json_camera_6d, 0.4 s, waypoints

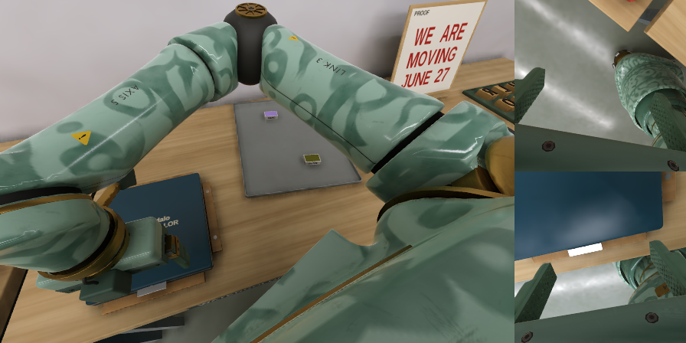R -169 155 305, 0 61 79, 96 -23 17, 99. L -450 271 93, 0 61 80, 78 -50 38, 110. Base. Head -39 53. Camera 431, 0 -61 -80
{"right": {"position": [-0.169, 0.155, 0.305], "rotation": [-0.282, -0.761, 0.584, 0.959, -0.226, 0.170], "gripper": 0.099}, "left": {"position": [-0.450, 0.271, 0.093], "rotation": [-0.630, -0.619, 0.468, 0.776, -0.500, 0.383], "gripper": 0.110}, "base": [0.000, 0.000, 0.000], "head": [-0.681, 0.920]}

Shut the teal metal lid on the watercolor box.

{"right": {"position": [-0.113, 0.085, 0.324], "rotation": [-0.282, -0.759, 0.587, 0.959, -0.231, 0.163], "gripper": 0.110}, "left": {"position": [-0.450, 0.271, 0.093], "rotation": [-0.630, -0.619, 0.468, 0.776, -0.500, 0.384], "gripper": 0.110}, "base": [0.000, 0.000, 0.000], "head": [-0.678, 0.920]}
